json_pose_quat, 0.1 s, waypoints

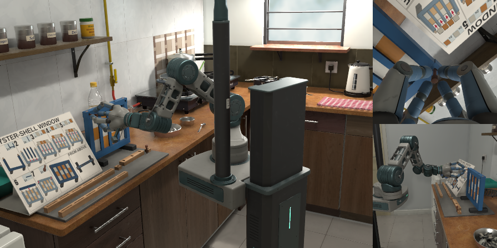R 559 279 1068, 94 34 0, 0 0 100, 22, tips 0 -21 157, 21 0 158, 0 21 157, -20 0 157. Base. Camera -974 1100 1548, 72 -62 -30, -66 -75 -4
{"arm": {"position": [0.559, 0.279, 1.068], "rotation": [0.406, 0.407, 0.580, 0.578], "gripper": 0.022, "thumb": [0.000, -0.021, 0.157], "index": [0.021, 0.000, 0.158], "middle": [0.000, 0.021, 0.157], "ring": [-0.020, 0.000, 0.157]}, "base": [0.000, 0.000, 0.000]}

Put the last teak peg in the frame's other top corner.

{"arm": {"position": [0.535, 0.271, 1.068], "gripper": 0.023}}
